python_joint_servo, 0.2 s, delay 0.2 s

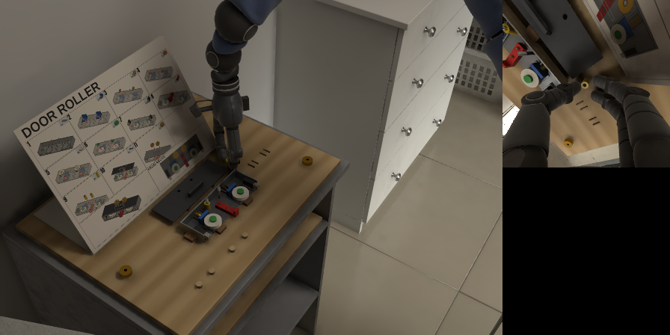R joints 5 127 -58 111 -26 27 -145, 344 -810 42, 7 16 -98, -38 -91 -17, 17, tips 0 -21 176, 15 19 178, -15 19 178. Torso joints 626. Base. Camera 956 56 1023, -44 -57 -69, -79 61 0
arm.servo_j([0.092, 2.217, -1.014, 1.942, -0.447, 0.474, -2.527])
arm.gripper.move(0.017)
arm.move_thumb(0.000, -0.021, 0.176)
arm.move_index(0.015, 0.019, 0.178)
arm.move_middle(-0.015, 0.019, 0.178)
torso.move(0.626)
base.move(0.000, 0.000, 0.000)

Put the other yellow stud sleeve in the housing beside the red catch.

arm.servo_j([0.093, 2.218, -1.015, 1.943, -0.447, 0.473, -2.526])
arm.gripper.move(0.011)
arm.move_thumb(0.000, -0.017, 0.176)
arm.move_index(0.015, 0.015, 0.178)
arm.move_middle(-0.015, 0.015, 0.178)
